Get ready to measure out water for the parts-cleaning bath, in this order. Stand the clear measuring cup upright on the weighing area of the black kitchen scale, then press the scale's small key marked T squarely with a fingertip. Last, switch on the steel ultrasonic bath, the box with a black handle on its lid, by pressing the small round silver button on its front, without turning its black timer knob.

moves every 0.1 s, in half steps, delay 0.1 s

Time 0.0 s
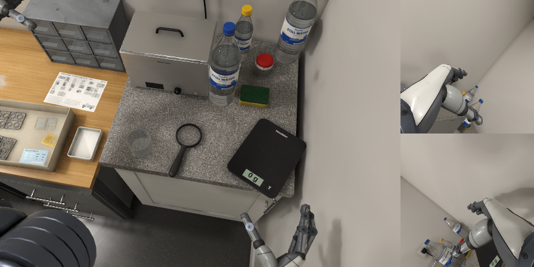C564 R536643275489491599598485509096t515488623i521606624m504606625r487607622l472604602e470617201 L417603378598505480480530407096t515512623i521394624m504394625r487393622l472396602e362628301

hold
R500504500 L500504500
R500514500e500514500 L500514500e500514500
R500528500e500530500 L500530500e500530500
R500542500e500540500 L500542500e500540500
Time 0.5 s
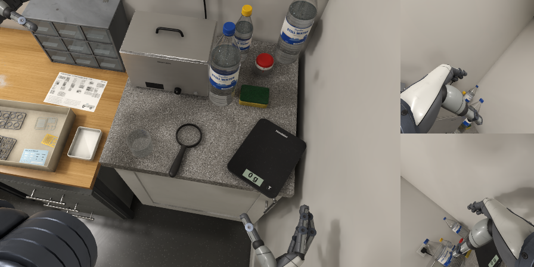C564 R536645275489491599598485509096t515488623i521606624m504606625r487607622l472604602e470618201 L417605378598505480480530407096t515512623i521394624m504394625r487393622l472396602e362629301

R500550500e502546504 L500550500e501542498
R500550500e502546504 L500550500e501544498
R500544500e500542500 L500542500e500542500
R500540500e500542500 L500540500e500542500
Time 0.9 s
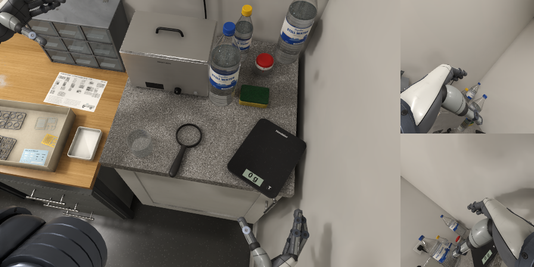C564 R536655275489491599598485509096t515488623i521606624m504606625r487607622l472604602e470628202 L417616378598505480480530407096t515512623i521394624m504394625r487393622l472396602e362638301

R500538500e498540499 L500538500e500540500
R500540500e500540500 L500540500e500540500
R500542500e500540500 L500542500e500540500
R500538500e501538498 L500538500e500540500
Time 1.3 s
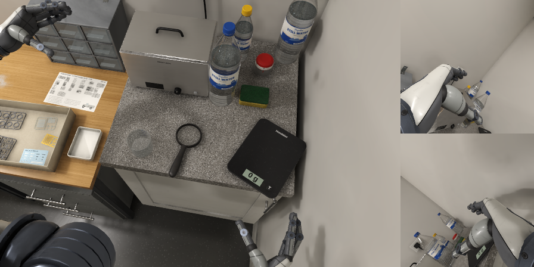C564 R536664276489491599598485509096t515488623i521606624m504606625r487607622l472604602e470637202 L417625378598505480480530407096t515512623i521394624m504394625r487393622l472396602e362647301

R500538500e501540498 L500538500e500540500
R500540500e500540500 L500540500e500540500
R500538500e498540499 L500536500e499540502
R500526500e497532493 L500524500e498536503
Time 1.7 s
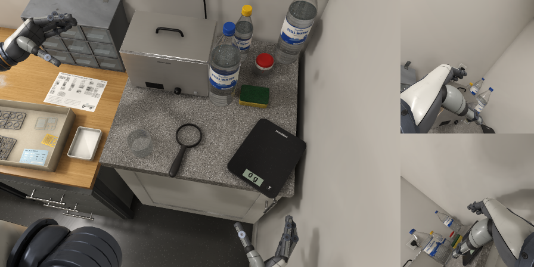C564 R536673276489491599598485509096t515488623i521606624m504606625r487607622l472604602e470645201 L417633378598505480480530407096t515512623i521394624m504394625r487393622l472396602e362656301

Re497516493 L500510500
L500502500
hold
hold
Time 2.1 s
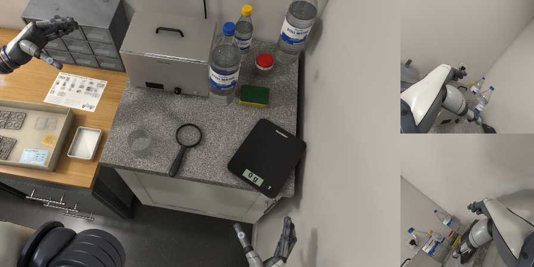C564 R536675275489491599598485509096t515488623i521606624m504606625r487607622l472604602e470650200 L417635378598505480480530407096t515512623i521394624m504394625r487393622l472396602e362661301

hold
hold
Re512490494
Re526478487
Re536472483
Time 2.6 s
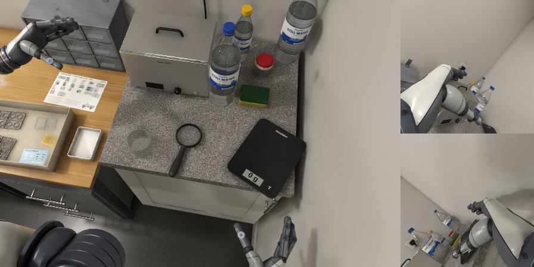C564 R536675276489491599598485509096t515488623i521606624m504606625r487607622l472604602e471649200 L417635378598505480480530407096t515512623i521394624m504394625r487393622l472396602e362661301

Re536472486
Re537472489
Re540472491
Re541472494
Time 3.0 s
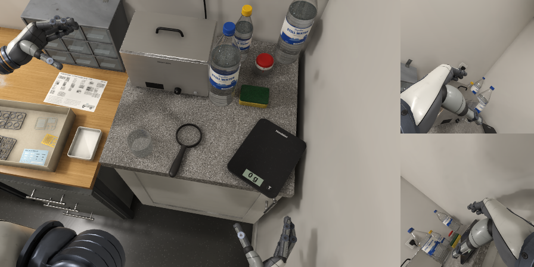C564 R536675275489491599598485509096t515488623i521606624m504606625r487607622l472604602e478643197 L417635378598505480480530407096t515512623i521394624m504394625r487393622l472396602e362661301

Re543472498
Re543472501
R501500503e545472505
R501498503e546474507
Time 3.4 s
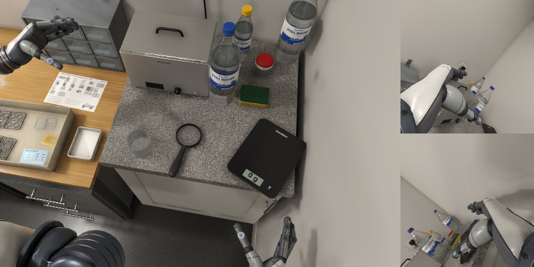C564 R536675275489491599598485509096t515488623i521606624m504606625r487607622l472604602e487637196 L417635378598505480480530407096t515512623i521394624m504394625r487393622l472396602e362661301

Re548474511
Re547474516
R500500500501498498500e548476521
R500500500e548478526
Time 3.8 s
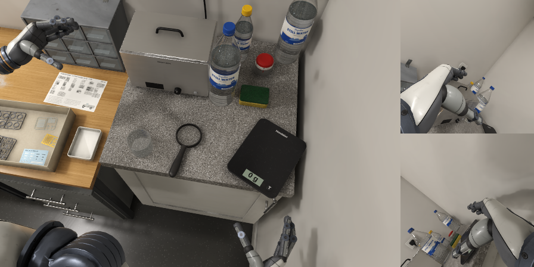C564 R536675275489491599598485509096t515488623i521606624m504606625r487607622l472604602e497631199 L417635378598505480480530407096t515512623i521394624m504394625r487393622l472396602e362661301

Re547478527
R501498503e544480531
Re542482534
Re542484538
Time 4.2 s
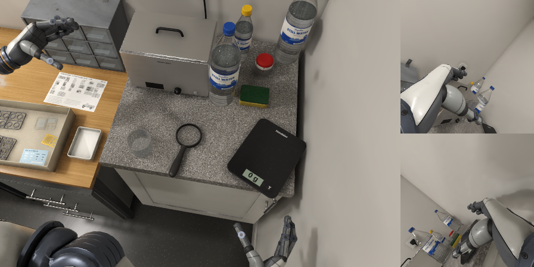C564 R536675275489490599598485509096t515488623i521606624m504606625r487607622l472604602e508626204 L417635378598505480480530407096t515512623i521394624m504394625r487393622l472396602e362661301

Re537488538
R499500502e535490541
R499500502e532492542
R501498503501500498500e528494541
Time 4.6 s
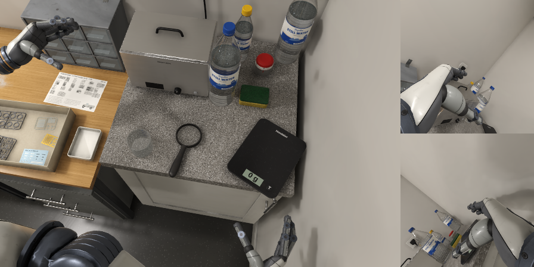C564 R536675275489491599598485509096t515488623i521606624m504606625r487607622l472604602e516623213 L417635378598505480480530407096t515512623i521394624m504394625r487393622l472396602e362661301

Re523496538
Re519496535
R500500500e516498530
R491500506496498499500e513494526
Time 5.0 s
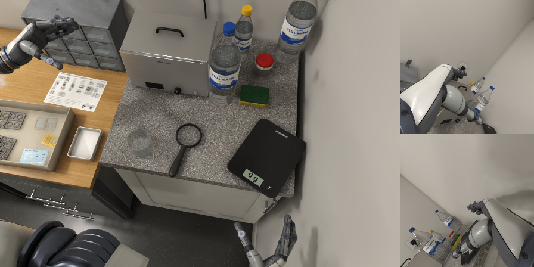C564 R536675276489491599598485509096t515488623i521606624m504606625r487607622l472604602e521622221 L417635378598505480480530407096t515512623i521394624m504394625r487393622l472396602e362661301

R471502517491498499500e512486521
R450502531484498499500e512484518
R428506545477496498500e511482515
R415506553472494498500
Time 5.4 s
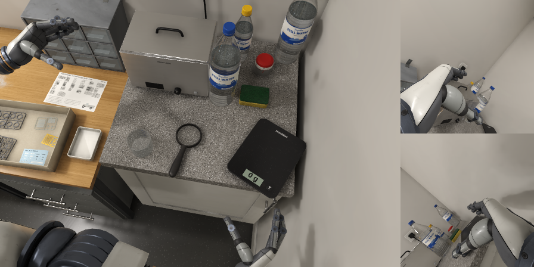C564 R528676280488500599598485512096t515488623i521606624m504606625r487607622l472604602e524620226 L417635378598505480480530407096t515512623i521394624m504394625r487393622l472396602e362661301

R411506555470492498500
R411506555470492498500
R411506555471494497500
R411506555471494497500
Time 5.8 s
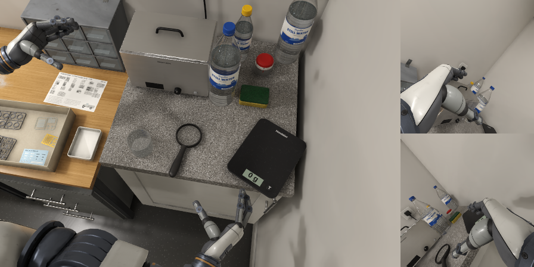C564 R509678292483522596597487520096t515488623i521606624m504606625r487607622l472604602e525618229 L417635378598505480480530407096t515512623i521394624m504394625r487393622l472396602e362661301

R413508556470494498500
R413508556470494498500
R413508556471494497500
R413508556471494497500
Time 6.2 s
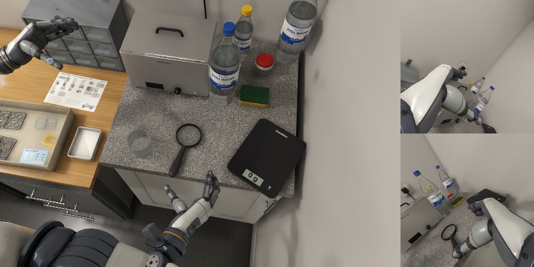C564 R490679304480542588596491526096t515488623i521606624m504606625r487607622l472604602e522625226 L417635378598505480480530407096t515512623i521394624m504394625r487393622l472396602e362661301

R413508556471494500500
R415506556471492500500
R420506552472492498500
R430506544475494497500
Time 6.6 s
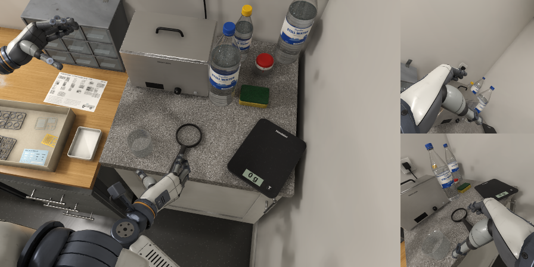C564 R471681316476560577595497532096t515488623i521606624m504606625r487607622l472604602e510646226 L417635378598505480480530407096t515512623i521394624m504394625r487393622l472396602e362661301

R446506533481496499500
R462504523488496499500
R483502510494498498500
hold
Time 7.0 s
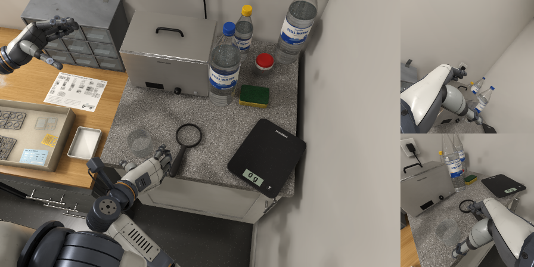C564 R460682323474568568594500535096t515488623i521606624m504606625r487607622l472604602e498660234 L417635378598505480480530407096t515512623i521394624m504394625r487393622l472396602e362661301

hold
hold
hold
R493508514t500505501i500495501m500495500r500495500l500497502
R484518530
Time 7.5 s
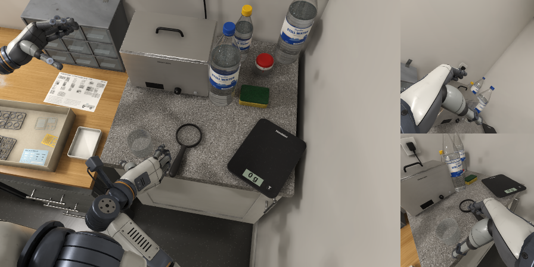C564 R460682323475569568594500535096t515488623i521605624m504606625r487606622l472604602e497660234 L417635378598505480480530407096t515512623i521394624m504394625r487393622l472396602e362661301

R478530546t500505501i500493501m500495500r500495500l500497502
R476538552t500506500i500495500m500495500r500495500l500496502
R476544552t500506500i500495500m500495500r500495500
R481544545t500505500i500496500m500495500r500495500l500497501
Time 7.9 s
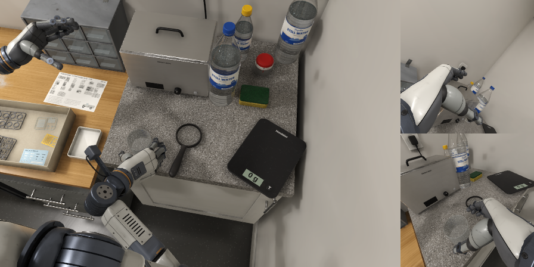C564 R455689333475569568594500535087t515496624i521596626m504599625r488599622l472599605e491665241 L417635378598505480480530407096t515512623i521394624m504394625r487393622l472396602e362661301

R488536535t500505500i500495500m500495500r500495500
R492526526t500506500i500495500m500495500r500495500l501500500
R495512514t500506500i500496500m500495500r500495500l501491503
Rt500505500i500495500m500495500r500495500l500485504
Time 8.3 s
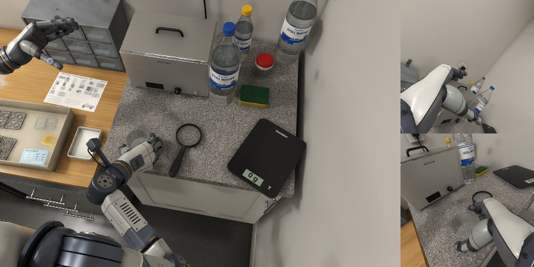C564 R452696340475569568593500535074t515503624i521590625m504592625r488592622l472597606e486668247 L417635378598505480480530407096t515512623i521394624m504394625r487393622l472396602e362661301

R500500500t500505500i500495500m500495500r500495500
Rt500501500i500501500m500495500r500495500l500493501
Ri500501500m500499500r500495500l500496500
Rt500505500i500497500l500502500
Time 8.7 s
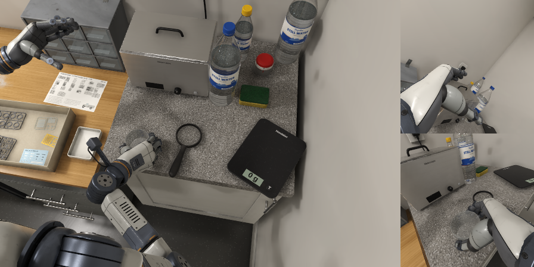C564 R452696340474569568593500536069t515505624i521589625m504588625r488586622l472582610e486668247 L417635378598505480480530407096t515512623i521394624m504394625r487393622l472396602e362661301

Rt500510500i500494500m500499500
Rt500513500i500493500m500497500
R503498499500502500500r500498500
R510478500500508500500t500513500i500493500m500496500l500499500
R520456499500514500500
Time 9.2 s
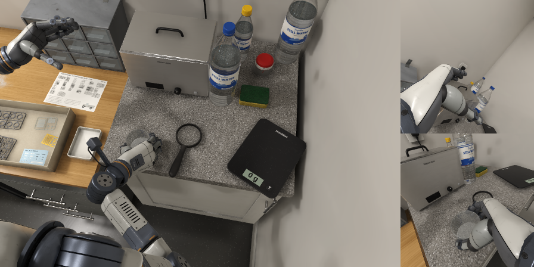C564 R453696340475569568594500534066t515507624i521588625m504588625r488584622l472585610e486668247 L417635378598505480480530407096t515512623i521394624m504394625r487393622l472396602e362661301

R536434498500524500500
R551424496500532500500e493502517
R571440496500534500500
R588466495500534500500
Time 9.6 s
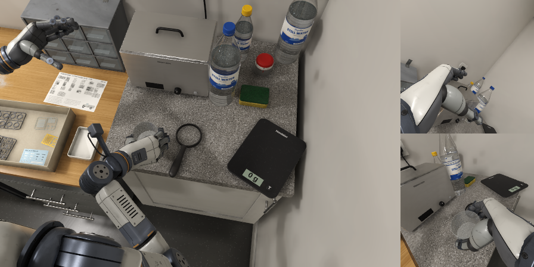C564 R462682339488569571599500516066t515507625i521588625m504588625r488584622l472583610e484668249 L417635378598505480480530407096t515512623i521394624m504394625r487393622l472396602e362661301

R598486495503534499500
R599496493503532499500e503500485
R602502493500532500500e500500486
R601504494500532500500
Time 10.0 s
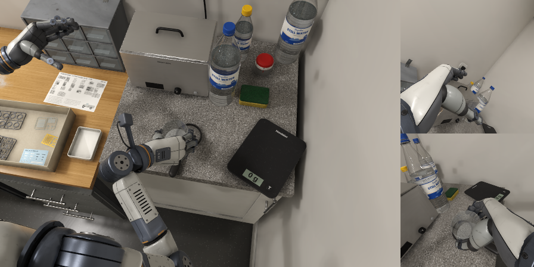C564 R484679338506569572600500491066t515507625i521588625m504588625r488584622l472583610e486667248 L417636378598505480480530407096t515512623i521394624m504394625r487393622l472396602e362661301

R603502496501532498500e501498503
R601500494500532500500e491504506
R602500493500532500500
R601500494500532500500
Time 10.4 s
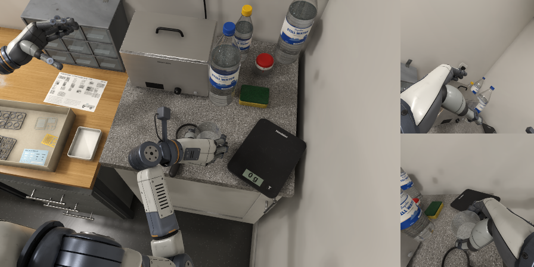C564 R507680337523569569595501468066t515507625i521588625m504588625r488584622l472583610e486667248 L417635378598505480480530407096t515512623i521394624m504394625r487393622l472396602e362661301

R601502494501532498500e495502528
R601502494501532498500e493502534
R599508493498534499500e507494539
R595514496500534500500
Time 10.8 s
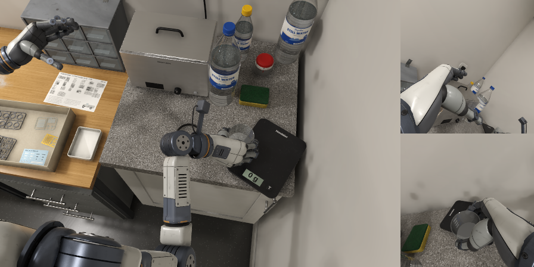C564 R530681336539569562585500447066t515507625i521588625m504588625r488584622l472583610e486667254 L417635378598505480480530407096t515512623i521394624m504394625r487393622l472396602e362661301

R586526496500530500500
R568534496500526500500
R548534497501520498500
R530528499501514498500
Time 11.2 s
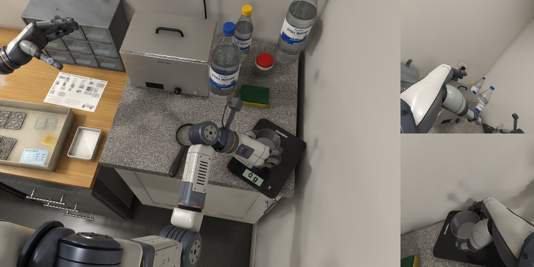C564 R549688335551569551570501429066t515507625i521588625m504588625r488584622l472583610e489665263 L417635378598505480480530407096t515512623i521394624m504394625r487393622l472396602e362661301

R513516499
hold
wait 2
R500502500
R500506500
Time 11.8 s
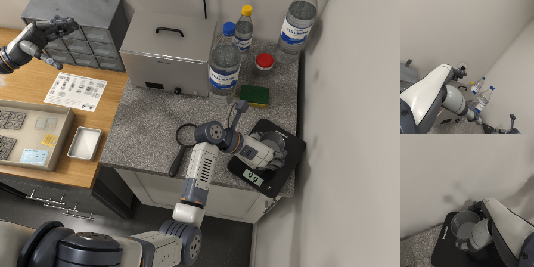C564 R550690335553569550568500427066t515507625i521588625m504588625r488584622l472583610e489664265 L417635378598505480480530407096t515512623i521394624m504394625r487393622l472396602e362661301

R500508500
R500508500
R500506500
R500506500
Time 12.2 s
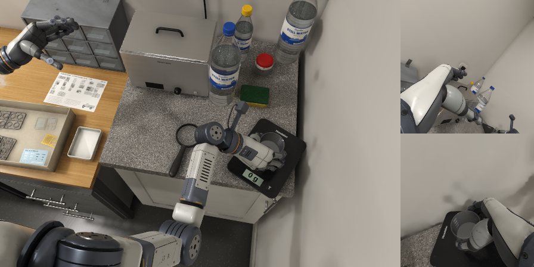C564 R550691335553569550568500427066t515507625i521588625m504588625r488584622l472583610e489665265 L417635378598505480480530407096t515512623i521394624m504394625r487393622l472396602e362661301

R500508500
R500508500
R498508499
R498508499
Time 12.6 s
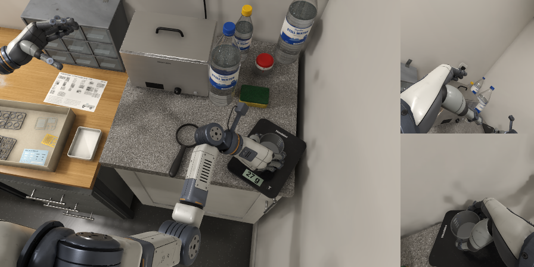C564 R550693335553569550568500427066t515507625i521588625m504588625r488584622l472583610e488665265 L417635378598505480480530407096t515512623i521394624m504394625r487393622l472396602e362661301

R500500500
R500498500
hold
hold
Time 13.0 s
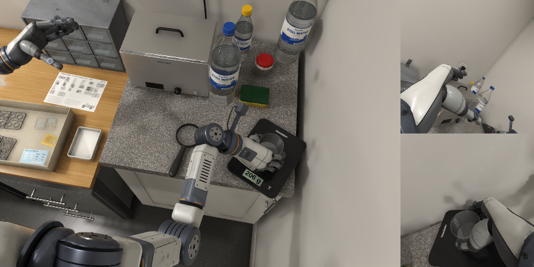C564 R550693335553569550568500427066t516507625i521588625m504588625r488584622l472583610e488665265 L417636378598505480480530407096t515512623i521394624m504394625r487393622l472396602e362661301

hold
hold
Rt499509500i499494500
Rt500503500i500498500m500499500r500499500
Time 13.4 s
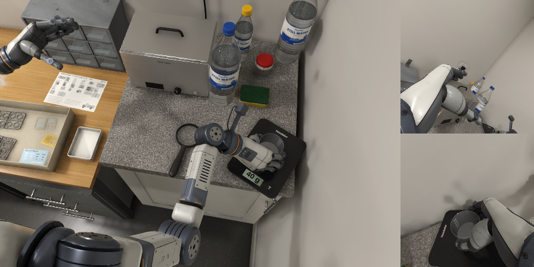C564 R550693335553569550568500427066t515507625i521588625m504588625r487584622l472583610e488665265 L417635378598505480480530407096t515512623i521394624m504394625r487393622l472396602e362661301

Rt500499500i500501500m500501500r500501500l500501500
Rt500497500i500504500m500504500r500504500l500503500
Rt500496500i500505500m500506500r500506500l500506500
Rt500486500i500512500m500513500r500516500l500515495
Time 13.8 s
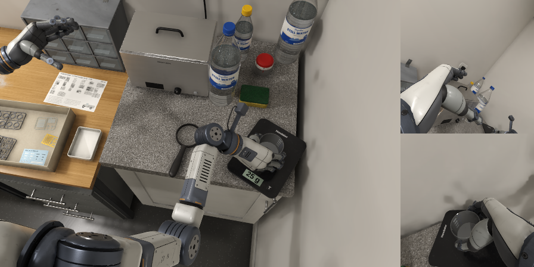C564 R550693335553569550568500427070t515505625i521589625m504590626r487586622l472585610e488665265 L417635378598505480480530407096t515512623i521394624m504394625r487393622l472396602e362661301

Rt500488500m500510500
Rt500493499l500509496
R498498499
R490488490
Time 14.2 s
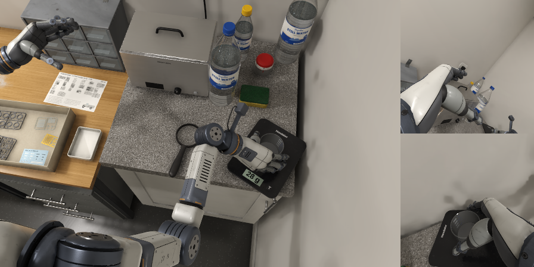C564 R550693335553569550568500427094t515492624i521601625m504601626r487601622l472600605e488665265 L417635378598505480480530407096t515512623i521394624m504394625r487393622l472396602e362661301

R478474480
R466458472
R461450465e481512472
R467458470e472512481
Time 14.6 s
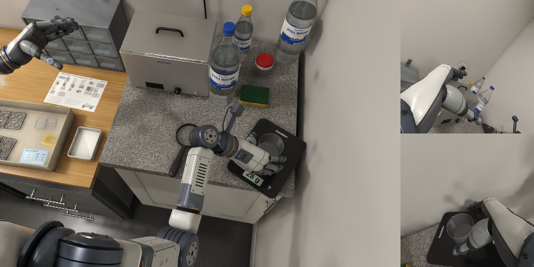C564 R546687331553569550568501427095t515492624i521602625m504602626r487601622l472601604e487666261 L417635378598505480480530407096t515512623i521394624m504394625r487393622l472396602e362661301

R478470480e478510490
R490486490
R497496498
hold
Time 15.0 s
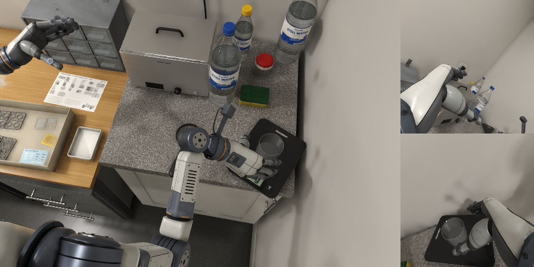C564 R541681326553569550568501427095t515492624i521602625m504602626r487601622l472601604e483668258 L417636378598505480480530407096t515512623i521394624m504394625r487393622l472396602e362661301

hold
Rt505503501i500502499
Rt533523501i501512495m500509499r500504499l500501500
Rt555552488i503529485m500520497r499512497l498505497
Rt551576468i505534478m500541484r497528489l495509494
